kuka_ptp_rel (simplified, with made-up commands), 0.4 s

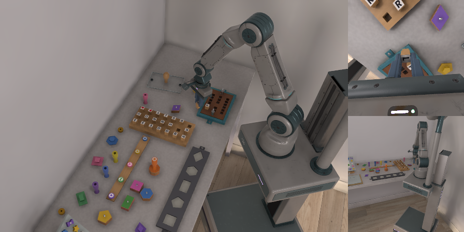R joints 52 28 -2 125 1 28 -75, 299 -324 108, -1 0 -100, 35 -94 0, 18. Torso joints 575. Base. Camera 771 822 1413, -19 -63 -75, -97 24 5

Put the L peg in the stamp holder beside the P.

PTP_REL {A1 10.81, A2 0.35, A3 4.37, A4 -0.36, A5 -4.31, A6 0.04, A7 -19.27}
GRIP(0.0)
